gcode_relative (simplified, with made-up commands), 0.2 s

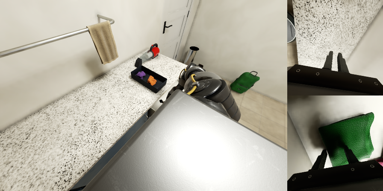R 244 -531 38, 5 -8 -100, 0 -100 8, 54. L 457 295 517, 47 -17 -87, 88 11 46, 16. Base. Head -48 52. Camera 100 -56 908, 41 -46 -79, -74 -67 0

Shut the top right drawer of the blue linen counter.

T1 G91 G1 X-0.1 Y2.2 Z0.4 A0.5 B-0.1 C0.1 S54.3
